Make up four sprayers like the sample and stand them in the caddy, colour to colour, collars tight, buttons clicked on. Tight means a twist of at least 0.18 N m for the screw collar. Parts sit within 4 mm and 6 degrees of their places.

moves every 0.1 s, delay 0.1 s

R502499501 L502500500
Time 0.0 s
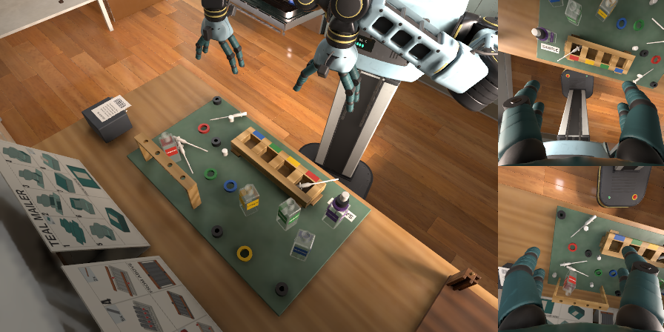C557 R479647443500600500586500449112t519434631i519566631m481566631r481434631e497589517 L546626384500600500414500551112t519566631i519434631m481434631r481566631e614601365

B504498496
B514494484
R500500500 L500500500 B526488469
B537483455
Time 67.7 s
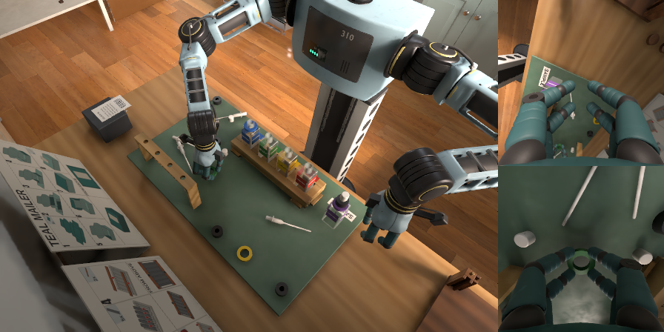C557 R471704383500600498550501587017t519484630i519517630m481517630r481483630e462639459 L570660313500600500465500406016t519517631i519484631m481484631r481517631e643615336

R531442513495500491500
R542443517495500489500
R551447520494500487500e492487520
R558453522494500487500
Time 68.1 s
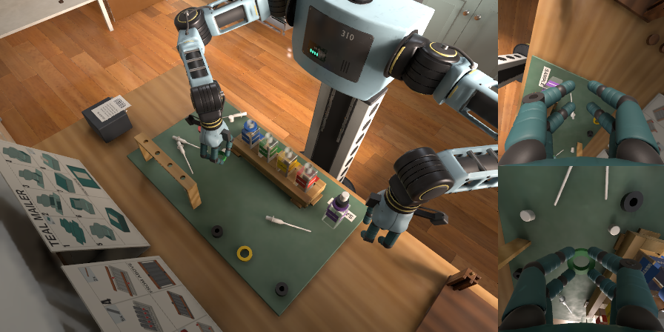C557 R481688386508599493550502587017t519484630i519517630m481517630r481483630e460635464 L570660313500600500465500406016t519517631i519484631m481484631r481517631e643615336

R562460524493500487500
R564467525494500487500
R564475525495500488500
R557485522496500490500
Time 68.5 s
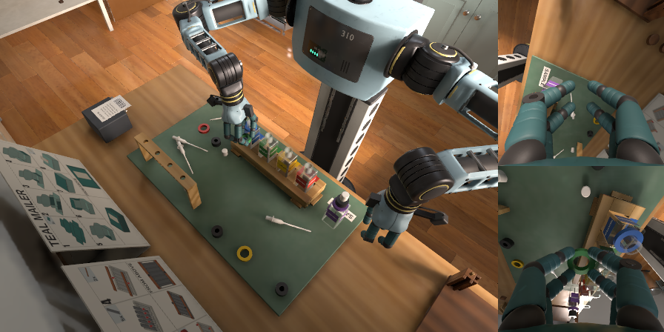C557 R502674394522596485550502586017t519484630i519517630m481517630r481483630e458633471 L570660313500600500465500406016t519517631i519484631m481484631r481517631e642615336

R545496517
R530503512498499495500
hold
hold
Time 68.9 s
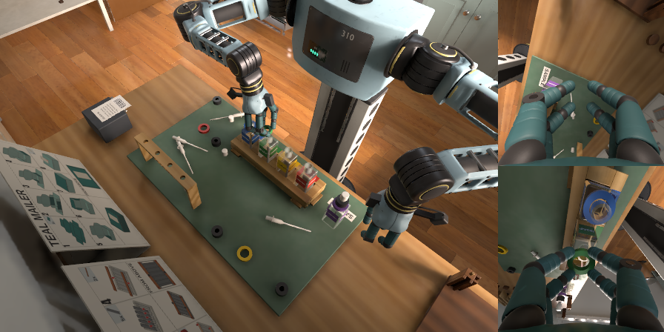C557 R514674398527595482550502586017t519484630i519517630m481517630r481483630e458634471 L570660313500600500465500406016t519517631i519484631m481484631r481517631e642615336

R502501502500500499500
R501500502
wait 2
R500502501500500499500
R500504500500500498500
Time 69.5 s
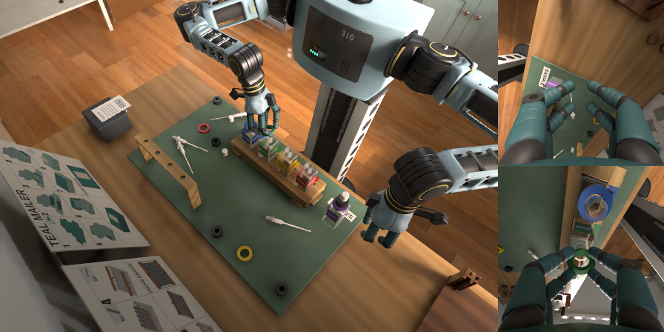C557 R515674398529594482550501587017t519484630i519517630m481517630r481483630e458635471 L570660313500600500465500406016t519517631i519484631m481484631r481517631e642615336

R500506500
R501507500
R502506500
R504504499
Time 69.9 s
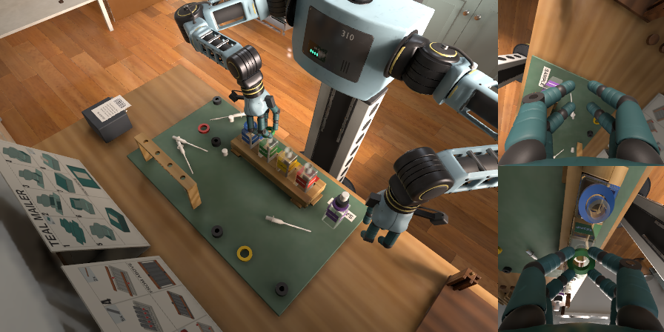C557 R515676398530594483550500587017t519484630i519517630m481517630r481483630e459636472 L570660313500600500465500406016t519517631i519484631m481484631r481517631e642615336

R504502499
R505501499501500503500
R505501499505500509500
R505502499509500516500
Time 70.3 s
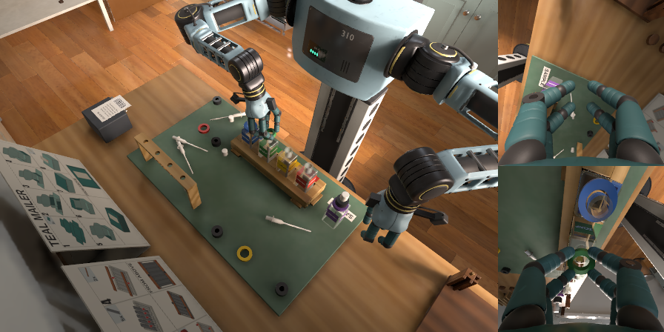C557 R516677397529594483550500586017t519484630i519517630m481517630r481483630e459636469 L570660313500600500465500406016t519517631i519484631m481484631r481517631e642615336

R504505499512500521500
R502507499512500522500
R501510500510500518500
R500511501507500512500t499506498i501489496m501489496r501511496
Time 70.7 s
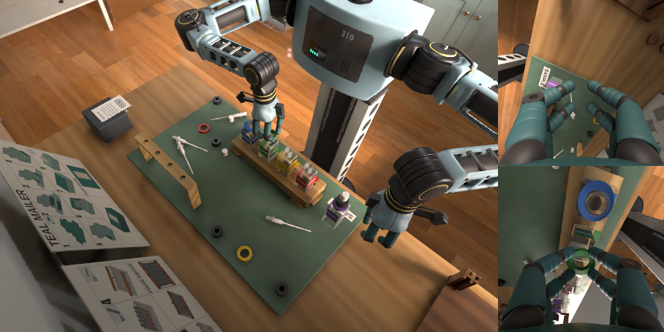C557 R517679397509599495550500587017t519484630i519517630m481517630r481483630e462633455 L570660313500600500465500406016t519517631i519484631m481484631r481517631e642615336

R500511502
R500508502
R500505502
hold
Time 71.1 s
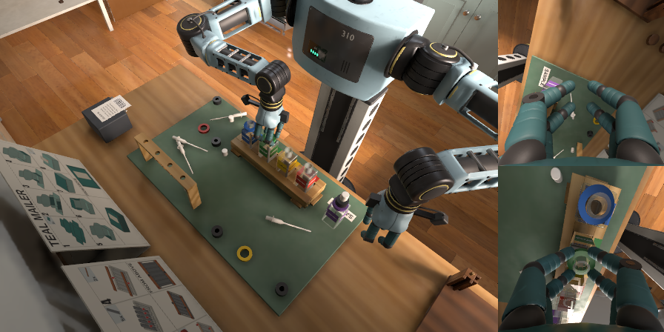C557 R517682397501600500550500587017t519484630i519517630m481517630r481483630e463634452 L570660313500600500465500406016t519517631i519484631m481484631r481517631e642615336

R500501501i501490496m501489496r501511496
Ri501490496m501489496r501511496
Ri501490496m501489496r501511496
Ri501490496m501489496r501511496
Rt500503499i501495498m501494498r501505498
Rt500499500i500500501m500501500r500501500
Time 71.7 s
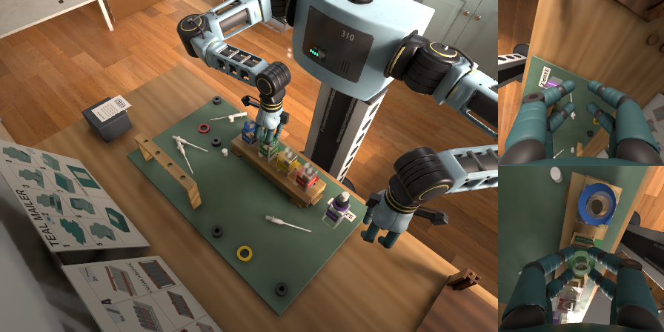C557 R517683397501600500550500587018t519484630i519517630m481517630r481483630e463634452 L570660313500600500465500406016t519517631i519484631m481484631r481517631e642615336

Rt500498500i500502500m500502500r500498500
Rt500496500i500504500m500504500r500496500
Rt500489500i500510500m500510500r500489500
Rt500488500i500512500m500512500r500488500
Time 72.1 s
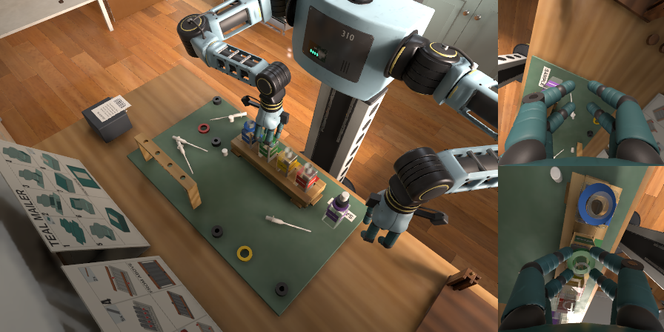C557 R517683397501600500550500587027t519479630i519522630m481522630r481479630e463634452 L570660313500600500465500406016t519517631i519484631m481484631r481517631e642615336

Rt500492501i500508501m500508501r500491501
Rm500503501r500496501
Rr500499500
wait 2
R500489502
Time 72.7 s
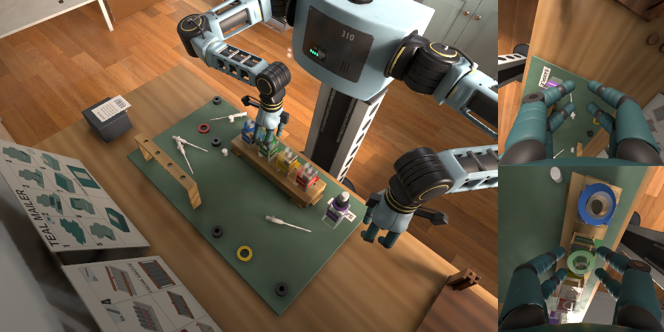C557 R517683397501600500550500587043t519470631i519530631m481529631r481471631e463634452 L570660313500600500465500406016t519517631i519484631m481484631r481517631e642615336

R498479503
R490468508
R479465515t500499500m500501500r500499500
R462472525
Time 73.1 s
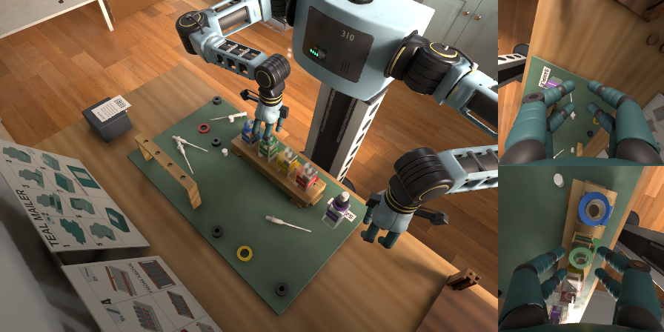C557 R514675398501600499550500587043t519470631i519530631m481529631r481470631e462630454 L570660313500600500465500406016t519517631i519484631m481484631r481517631e642615336

R448484534
R438499541
R433511544501500501500
R433521544
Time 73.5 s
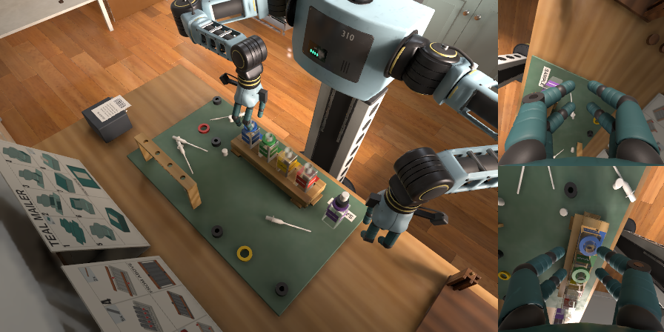C557 R497672409502600499550500587044t519470631i519530631m481530631r481470631e457628475 L570660313500600500465500406016t519517631i519484631m481484631r481517631e642615336

R433527543
R435534543
R437539541
R443544538500500502500
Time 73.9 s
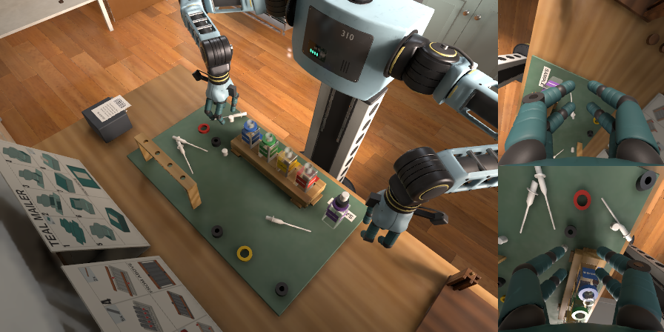C557 R476682422502600499550500587044t519470631i519530631m481530631r481470631e459628497 L570660313500600500465500406016t519517631i519484631m481484631r481517631e642615336

R449546534
R463543526
R476537518
R488524510
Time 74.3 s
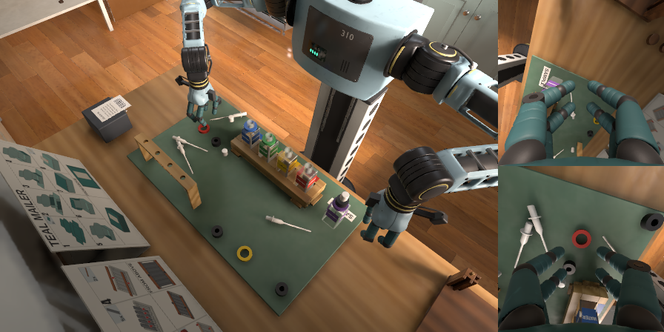C557 R462695430501600499550500587044t519470631i519530631m481530631r481470631e462628506 L570659313500600500465500406016t519517631i519484631m481484631r481517631e642615336

R495513505
hold
hold
hold
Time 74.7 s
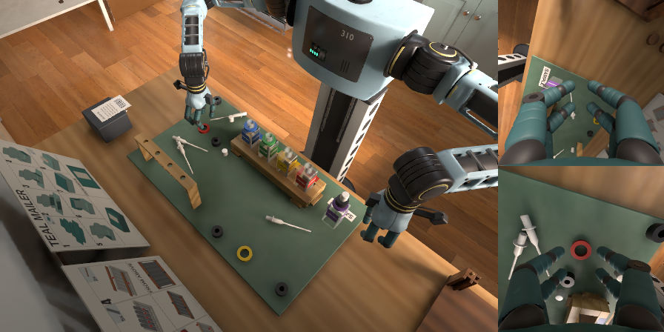C557 R461699431500600499550501587044t519470631i519530631m481530631r481470631e462629507 L570660313500600500465500406016t519517631i519484631m481484631r481517631e642615336

hold
hold
hold
R501500500
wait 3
R501509500
R501519500e498503494
R501526501501500500500
